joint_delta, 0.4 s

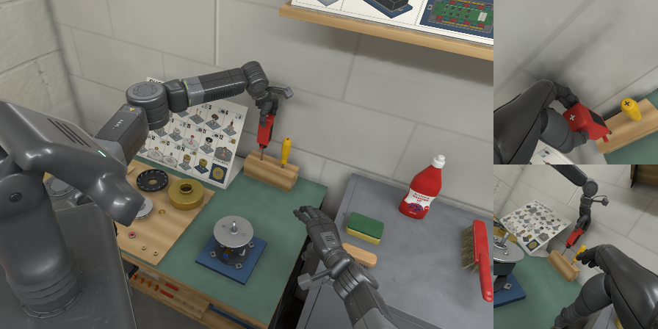R joints 90 9 -121 70 -136 -28 -128, 516 162 152, 5 65 -76, 17 74 64, 96, tips 15 -12 123, 21 106 124, 4 106 125, -13 107 122, -28 104 102. L joints 97 56 -93 55 67 -64 42, 613 567 241, 1 1 -100, -79 -62 -2, 35, tips 15 -18 124, 23 -69 125, 7 -68 125, -10 -43 55, -22 -42 50. Torso joints 317. Base. Camera 94 -280 868, 36 67 -64, 90 -42 7

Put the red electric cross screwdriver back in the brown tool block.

R500501500501500500500500t500500500r500500500 L464504502507491530520485t503458484i498520494m499521490r500500500l500500500 B500500500
